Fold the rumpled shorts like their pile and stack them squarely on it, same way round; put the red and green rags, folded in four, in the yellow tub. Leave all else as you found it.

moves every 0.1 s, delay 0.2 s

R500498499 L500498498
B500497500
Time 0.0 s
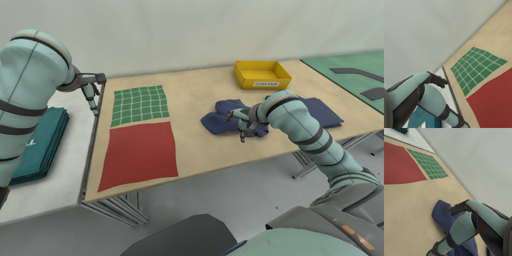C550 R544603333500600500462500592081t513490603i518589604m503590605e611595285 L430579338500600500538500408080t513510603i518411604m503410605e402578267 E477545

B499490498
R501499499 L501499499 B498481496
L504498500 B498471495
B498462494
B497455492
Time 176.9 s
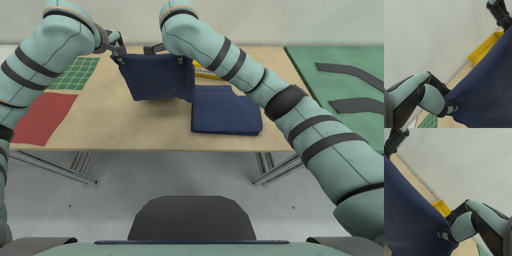C558 R494571364500596529499471596004t514525605i518542605m503541606e559568308 L447571364500596529500529404004t512477605i518462604m503459606e392566289 E500552

R522483503505500500500e519493501 L522483503506500500500
R524484503505500500500 L524484503505500500500
R525485504505500500500 L525485504506500500500
R525487504505500500500 L526487504506500500500
R525489503506501500500 L526489504506500500500
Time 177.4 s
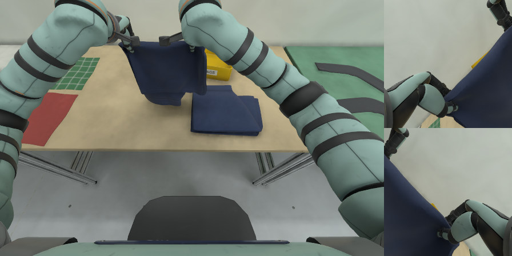C558 R505563367500592538499462592004t514525605i518542605m503541606e570566308 L458563367500592538501538408004t512477605i518462604m503459606e401565296 E500552

R525492504505501500500 L525492503505500500500
R523495504505500500500 L523495503505500500500
R521497503504500500500 L521497503504500500500
R521498503502500500500 L521498503503500500500
R521498504502500500500 L521498504
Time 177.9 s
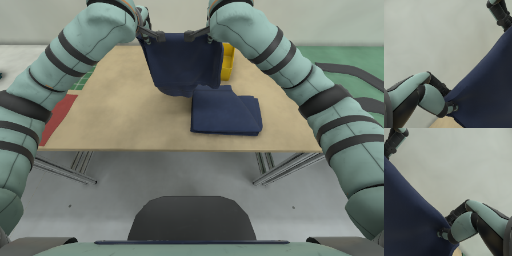C558 R518559370500588547500453588004t515525605i518542605m503541606e581567305 L471559370500588547501547412004t511477605i518462604m503459606e411565302 E500552

R521498504e518498494 L520498504502501500500
R520498504502500500500e518497494 L520498503503501500500
R520498503 L520498503
R520498503502500500500 L520498503502500500500
R520498504 L520498503
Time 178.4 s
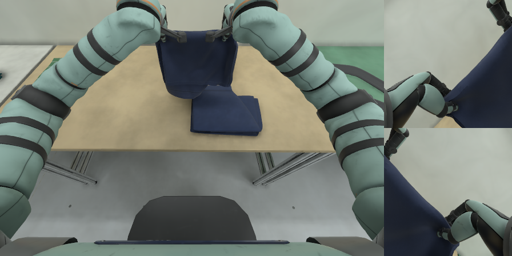C558 R529559373500586550499450586004t515525605i518542605m503541606e591566302 L482559373500587550500550413004t512477605i518462604m503459607e420565306 E500552

R520498504502500500500 L520498503502500500500
R521498503 L520498504503500500500m502514491e517495504
R521498503502500500500 L520498504e517494504
R520498504502500500500 L520498503502500500500e517495504
R519498504502500500500 L520499503503500500500
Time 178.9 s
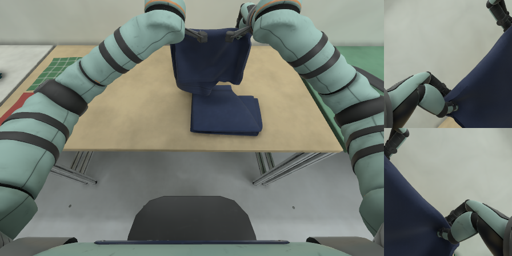C558 R541559376500585553499447585004t515525605i518542605m503541606e599567297 L494559376499585553500553415004t512477605i518462604m503459607e430563308 E500552

R519498504502500500500 L520498504
R520498504502500500500 L519498504502500500500
R520498504502501500500 L519498503502500500500
R518498503502501500500 L518498502502501499500
R515498502502500500500 L515497502
